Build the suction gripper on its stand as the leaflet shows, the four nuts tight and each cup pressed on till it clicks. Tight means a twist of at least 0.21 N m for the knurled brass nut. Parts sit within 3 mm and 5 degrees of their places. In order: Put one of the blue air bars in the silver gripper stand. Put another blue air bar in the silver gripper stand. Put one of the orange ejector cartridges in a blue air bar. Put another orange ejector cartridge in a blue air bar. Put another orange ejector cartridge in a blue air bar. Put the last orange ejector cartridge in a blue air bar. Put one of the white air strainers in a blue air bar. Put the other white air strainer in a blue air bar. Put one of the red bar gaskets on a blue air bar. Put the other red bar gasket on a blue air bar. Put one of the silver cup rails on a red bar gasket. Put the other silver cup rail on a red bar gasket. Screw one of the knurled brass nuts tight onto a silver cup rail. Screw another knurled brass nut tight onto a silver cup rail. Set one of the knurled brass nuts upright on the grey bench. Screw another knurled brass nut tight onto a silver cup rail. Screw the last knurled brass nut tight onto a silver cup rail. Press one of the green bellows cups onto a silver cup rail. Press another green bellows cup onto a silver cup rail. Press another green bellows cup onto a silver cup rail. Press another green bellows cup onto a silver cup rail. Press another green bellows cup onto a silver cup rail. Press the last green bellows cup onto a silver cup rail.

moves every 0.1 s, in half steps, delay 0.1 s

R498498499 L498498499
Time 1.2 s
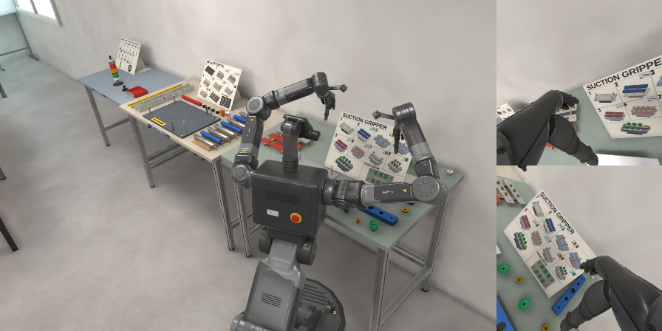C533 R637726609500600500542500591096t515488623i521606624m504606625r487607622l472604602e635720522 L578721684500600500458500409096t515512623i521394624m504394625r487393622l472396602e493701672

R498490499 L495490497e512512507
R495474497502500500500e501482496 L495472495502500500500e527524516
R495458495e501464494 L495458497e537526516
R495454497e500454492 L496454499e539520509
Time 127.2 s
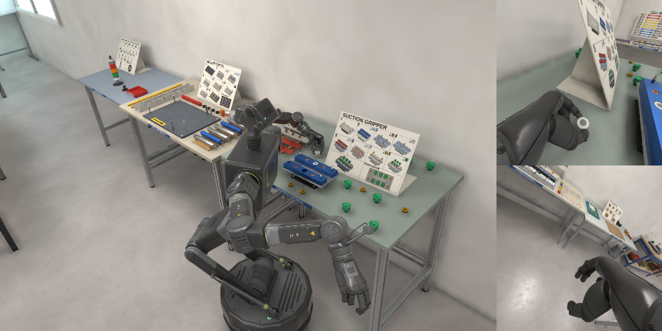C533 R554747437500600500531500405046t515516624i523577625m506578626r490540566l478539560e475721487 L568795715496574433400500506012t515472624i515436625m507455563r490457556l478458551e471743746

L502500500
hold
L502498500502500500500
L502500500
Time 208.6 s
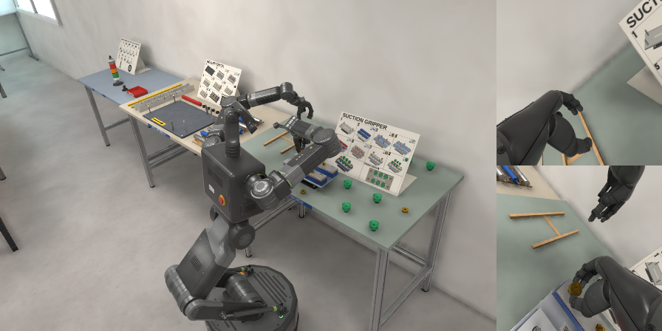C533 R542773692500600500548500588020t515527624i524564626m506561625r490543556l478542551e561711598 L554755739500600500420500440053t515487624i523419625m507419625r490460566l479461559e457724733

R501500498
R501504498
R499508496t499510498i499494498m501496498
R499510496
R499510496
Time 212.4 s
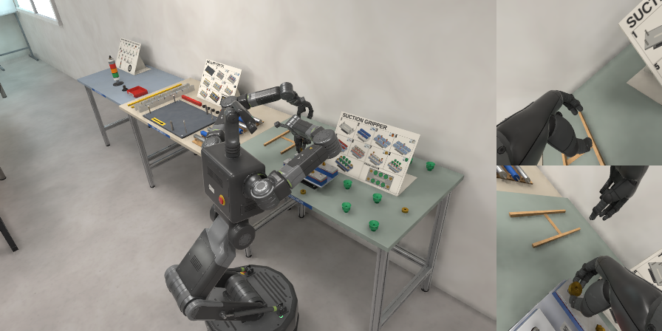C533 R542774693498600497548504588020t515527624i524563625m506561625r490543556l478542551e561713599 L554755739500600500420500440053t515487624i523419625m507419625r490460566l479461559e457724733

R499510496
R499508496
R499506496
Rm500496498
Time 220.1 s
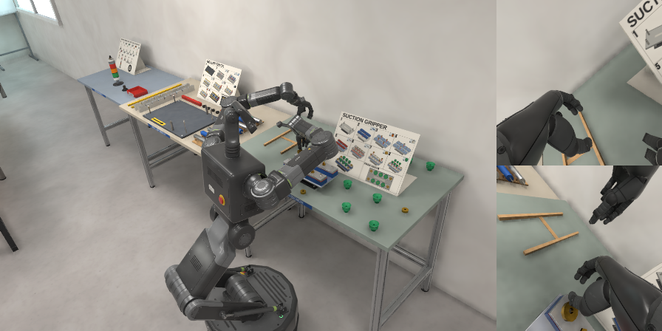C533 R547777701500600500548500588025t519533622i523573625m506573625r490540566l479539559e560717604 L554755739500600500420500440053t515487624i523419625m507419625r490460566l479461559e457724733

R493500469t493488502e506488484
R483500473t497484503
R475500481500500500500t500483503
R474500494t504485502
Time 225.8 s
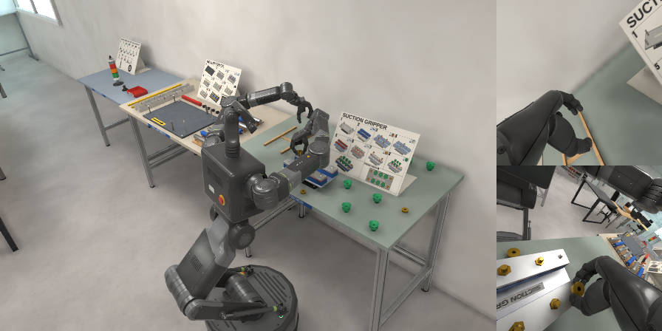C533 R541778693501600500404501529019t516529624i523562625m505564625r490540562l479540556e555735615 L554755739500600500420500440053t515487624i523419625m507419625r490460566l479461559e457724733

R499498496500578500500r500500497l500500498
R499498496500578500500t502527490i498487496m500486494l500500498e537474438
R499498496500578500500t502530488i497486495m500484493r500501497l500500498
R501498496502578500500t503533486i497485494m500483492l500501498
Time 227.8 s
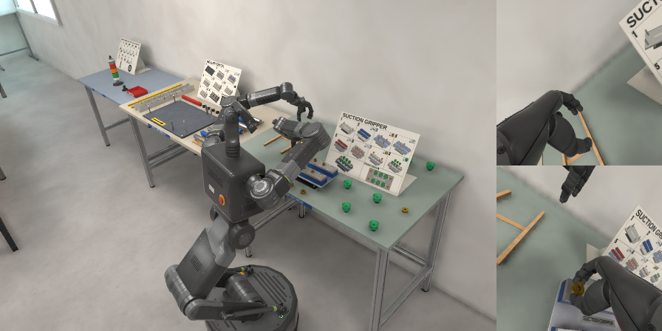C533 R541778693500600501589500546018t516530624i524563625m507565625r490542556l478541551e552710610 L554755739500600500420500440053t515487624i523419625m507419625r490460566l479461559e457724733

R501492494t500509498i499496499m499495498e501508504
R501490494t500499500i500501500m500501500e505514503
R501490494t499499500i500501500m501501500e507518502
R502488493t499498500i500501500m501502500e506514501
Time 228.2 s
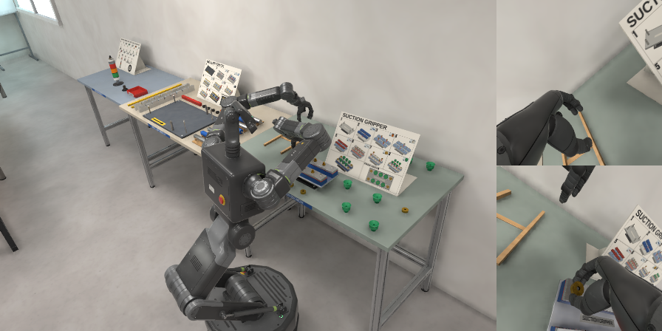C533 R541777693500600500589500546022t517529624i524565626m507566626r490542556l478541551e552711610 L554755739500600500420500440053t515487624i523419625m507419625r490460566l479461559e457724733

R502488493500494498500t499498500i500501500m500502500e515522494
R501488496500460498500t499494499i499504499m500505499r500499501l500499501e541548472
R501492496498420500500t499492499i499508499m499506499r500497503l500499504e557552447
R503498495498400500500t499494500r500498506l500499503
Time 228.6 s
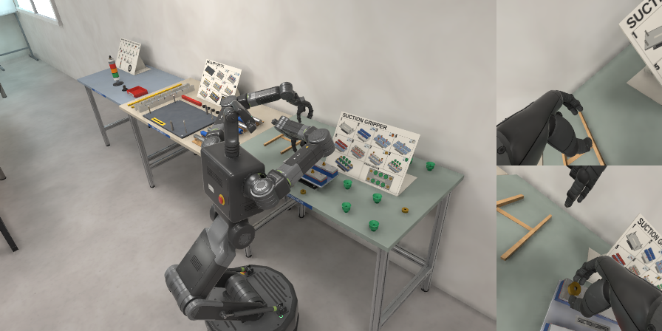C533 R541775692500600499579500562030t516524624i524568625m507570625r490542557l478541552e557716607 L554755739500600500420500440053t515487624i523419625m507419625r490460566l479461559e457723733

R501498498500396500500t499498500i500503500m499502500l501499506
R498496499500400502500r500500503
R498496499500406502500t500501500r500500502
R498496499500408502500r500500502l500500502
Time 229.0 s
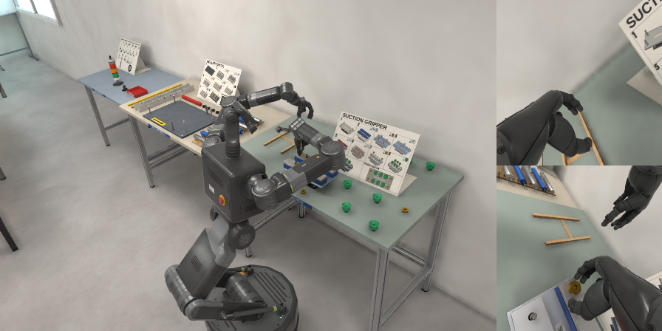C533 R542775692501600498519501598037t515521624i524573625m506573625r490540562l479540558e566725596 L554755739500600500420500440053t515487624i523419625m507419625r490460566l479461559e457724733

R500498498500408502500r500500502
R501498498500408502500r500500502
R500498498500406502500r500500502l500499501
R498498499500404502500e472526554
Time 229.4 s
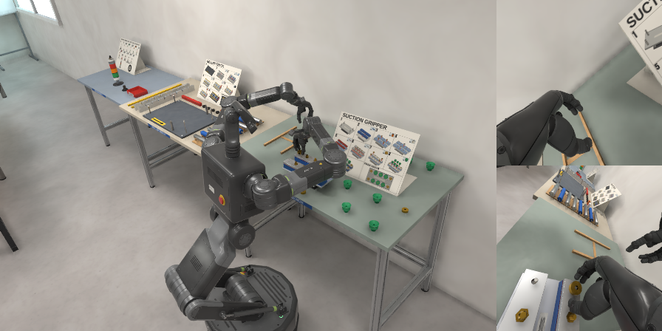C533 R542775692500600498455502589037t515521624i524573625m506573625r490540565l478540559e568735595 L554755739500600500420500440053t515487624i523419625m507419625r490460566l479461559e457724733

R498498499502400500500
R500496498502398500500e444486583
R497498497500404502500e432468586
R500496498500412500500
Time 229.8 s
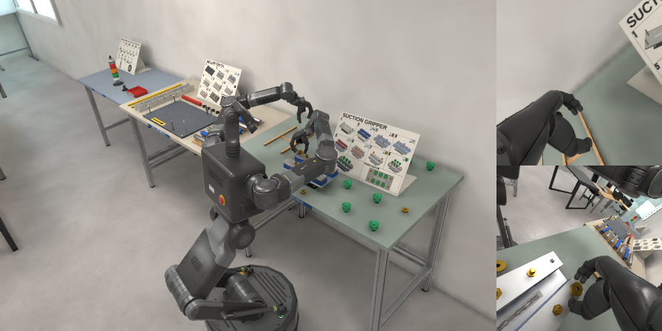C533 R542775692500600499408500539037t515521624i524573625m506573625r490540566l478539560e560738608 L554755739500600500420500440053t515487624i523419625m507419625r490460566l479461559e457724733

R501502496500440498500
R499508496500472498500
R501510494500494498500
R501506494
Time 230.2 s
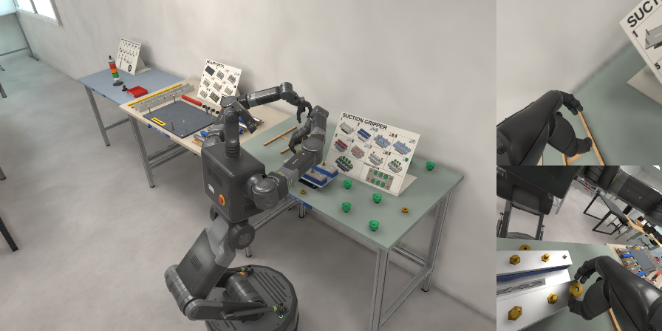C533 R542776692500600499400500505037t515521624i524573625m506573625r490540566l478539560e549735621 L554755739500600500420500440053t515487624i523419625m507419625r490460566l479461559e457724733

hold
hold
hold
hold
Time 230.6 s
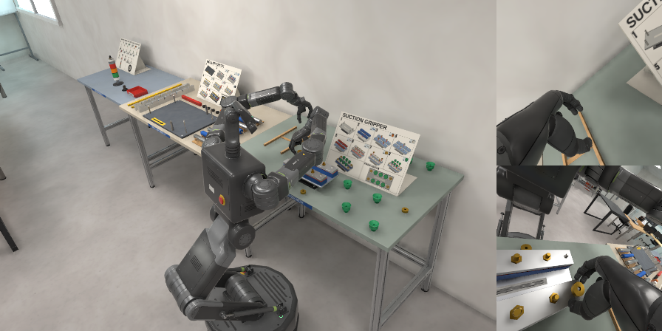C533 R542777692501600499400501505037t515521624i524573625m506573625r490540566l478539560e548735621 L554755739500600500420500440053t515487624i523419625m507419625r490460566l479461559e457724733

R498498499
R498498499502500501500
R498498499
hold
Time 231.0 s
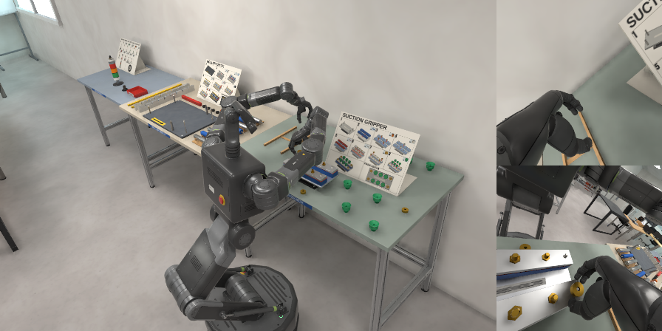C533 R542777693500600500400500505037t515521624i524573625m506573625r490540566l478539560e548735621 L554755739500600500420500440053t515487624i523419625m507419625r490460566l479461559e457724733

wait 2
Rt500504500i500496500m500495500
hold
Rm500495500
Rt500503500i500496500m500495500
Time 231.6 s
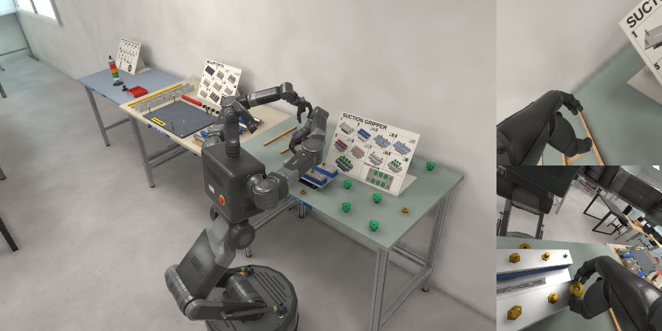C533 R542777693500600500400500505031t515523624i524570625m506570625r490540566l478539560e548735621 L554755739500600500420500440053t515487624i523419625m507419625r490460566l479461559e457724733

Rt500503500m500495500
Ri500496500m500495500
Rt500503500i500496500m500499500
Rt500499500i500496500
Ri500499500m500501499
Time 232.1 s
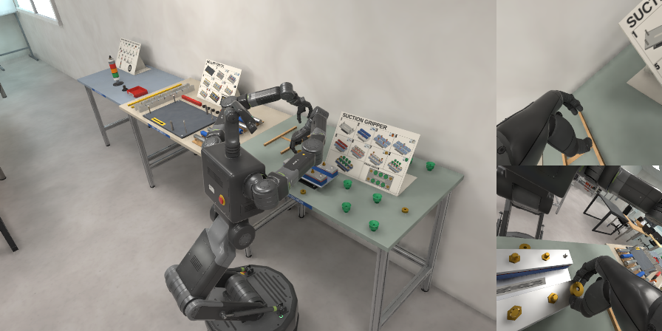C533 R542777693500600500400500505024t515526624i524565625m506565626r490540566l478539560e548735621 L554755739500600500420500440053t515487624i523419625m507419625r490460566l479461559e457724733

Rt501512497i499496498m500493497r500500499l501501499
Rt502525492i498490496m499487495r500500497l501500497
Rt502521494i498491497m500489496
R499498496500516500500t501521493i499490497m500489496r500500497l501500497
R499498496500546500500t502522493i499489497m500488496r500500497l501501497e551498449
R499498496502570500500t502524492m499487495
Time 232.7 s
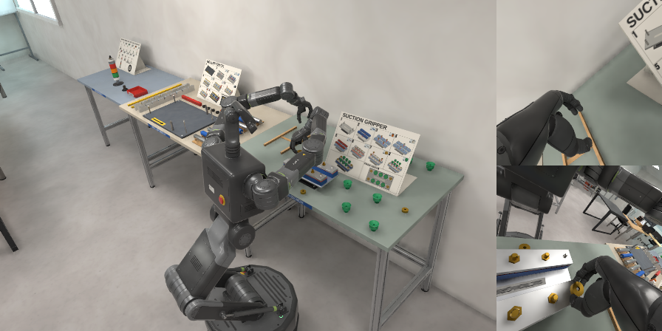C533 R542777693500600500400500508021t516528624i523564625m506564625r490540563l479539557e550736620 L554755739500600500420500440053t515487624i523419625m507419625r490460566l479461559e457724733

R499498496502578500500t503527490i498487496m499486494r500500497l500500498
R499498496500578500500t503530488i497486495m499484493r500500497l500500498
R499498496500578502500t504532487i497485495m499483492l500500498e540478433
R500498498502578501500r500501498l500501498
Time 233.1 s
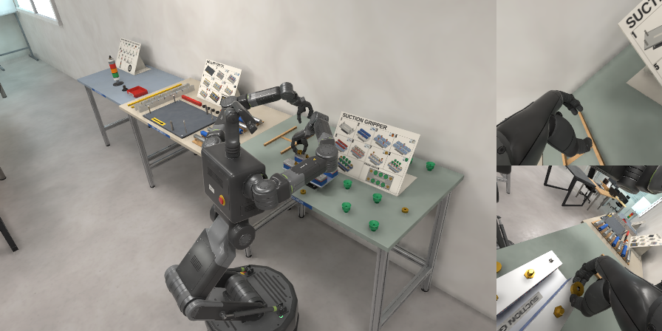C533 R541777692501600500418501557019t515529624i524563625m506564625r490540559l479540554e563735605 L554755739500600500420500440053t515487624i523419625m507419625r490460566l479461559e457724733

R501498498502578500500t504531487
R501498498500580500500e506438466
R501498498500578500500t503528489i498487495m500484493r499501499l500501499
R501498498500580500500t503531487i498485494m500483492
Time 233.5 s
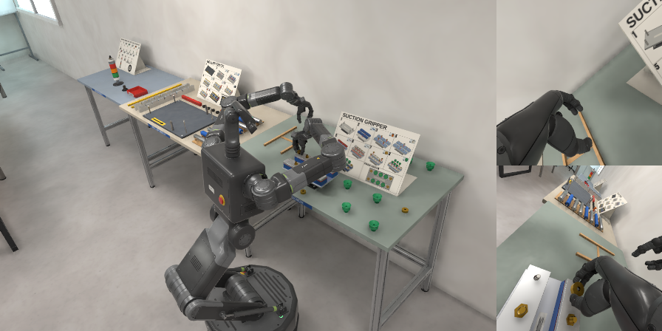C533 R541777693500600500460500592019t515529624i523563625m506564625r491541557l479540552e567725595 L554755739500600500420500440053t515487624i523419625m507419625r490460566l479461559e457724733

R501498496502580500500r499501499l500501499e465410508
R501498496500580498500r500502499
R501498496500578498500i498486495
R501498496500578500500e448448539
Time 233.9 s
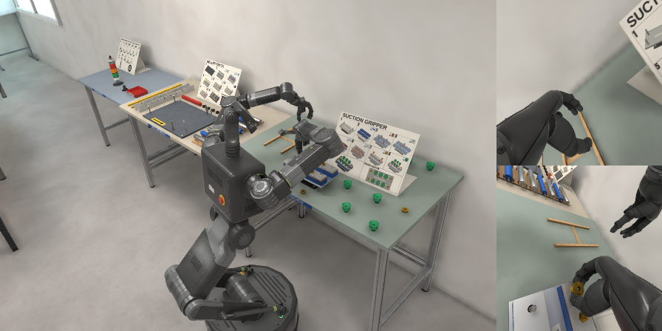C533 R541777693500600500515500599019t515530624i524563625m507564625r490542556l478542551e561708595 L554755739500600500420500440053t515487624i523419625m507419625r490460566l479461559e457724733

R503498495500580500500
R503498495500580498500e464496548
R501498496500580498500e479526550
R501498496500562498500e491538541
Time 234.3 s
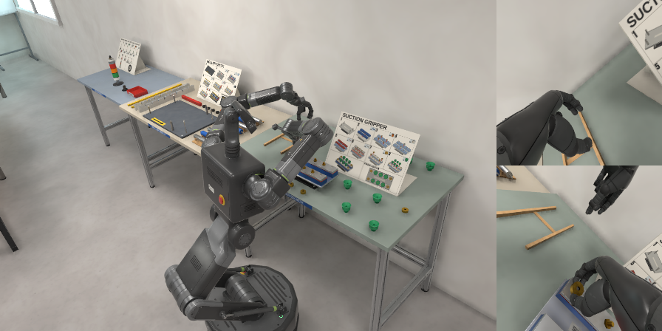C533 R541777693500600501565499576019t515529624i525563625m507564625r490543556l478542551e552700603 L554755739500600500420500440053t515487624i523419625m507419625r490460566l479461559e457724733

R503498495498534500500
hold
hold
hold
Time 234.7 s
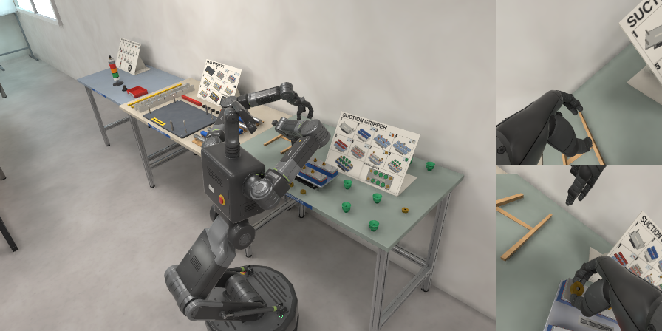C533 R541777693500600501584500555019t516529624i525563625m507564625r490543556l478542551e551705608 L554755739500600500420500440053t515487624i523419625m507419625r490460566l479461559e457724733

R501494494t502516495i498493498m499491497
R501492494t499500500i500499500m500499500e504508501
R501490496t500499500i500501500m500501500e510516500
R501490496t499499500i500501500m500501500e512520499
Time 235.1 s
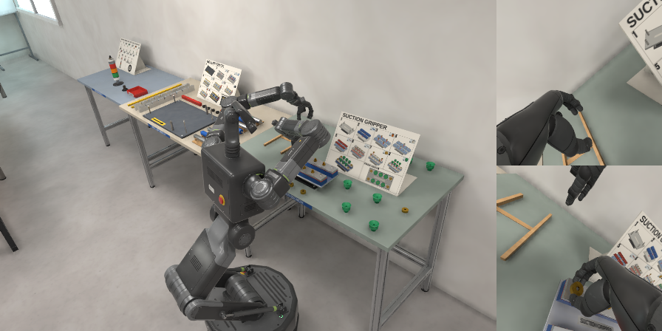C533 R541777693500600500584500555021t516528624i525564625m507565625r490543556l478542551e551706608 L554755739500600500420500440053t515487624i523419625m507419625r490460566l479461559e457724733

R501490494t500499499i500502499m500502499e510518500
R501494494500492500500t500499500i500502500m500503500e515520494
R501494498500460500500t499493500i499507500m500507500r500499504l501498502e533526474
R500496498498426500500t499494500i499508500l501497503
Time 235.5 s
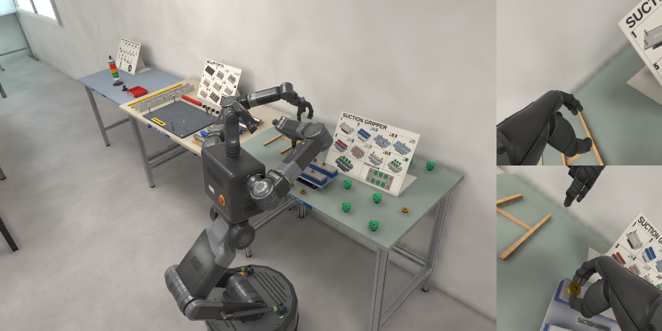C533 R542776692500600500583500556026t516526624i525567625m507567625r490543556l478542551e554709607 L554755739500600500420500441053t515487624i523419625m507419625r490460566l479461559e457724733

R499496496500406500500t499496500i499505500m499504500r500498507l500499504
R499496496500404500500l500499503
R499498496500406502500r500501503
R498498499500412502500r500500502l500500502e526546473
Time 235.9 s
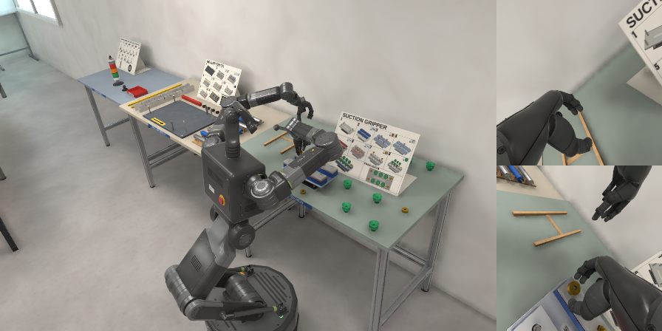C533 R542775692501600499537501593037t515520624i524573625m507573625r490541562l478540555e564716597 L554755739500600500420500440053t515487624i523419625m507419625r490460566l479461559e457724733

R500498500502414501500r500500502l500500502
R498496500502414501500r500499503
R500498498500412502500r500499501l501500502
R499498496500408500500r500499501
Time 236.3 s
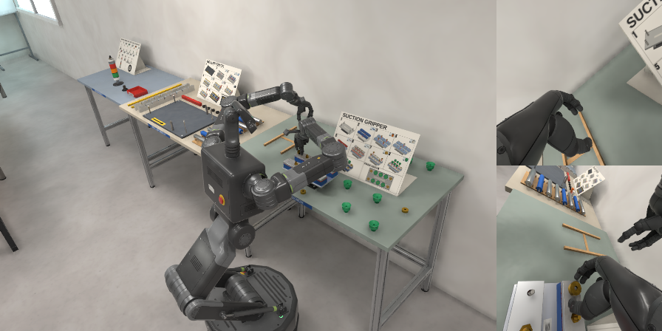C533 R542775692501600499476501597037t515520624i524573625m506573625r490541565l478539557e568727594 L554755739500600500420500440053t515487624i523419625m507419625r490460566l479461559e457724733

R500498498500402500500l500500502
R500498498500400502500l500500501
R498498499500402502500e444504585
R499498496500404500500
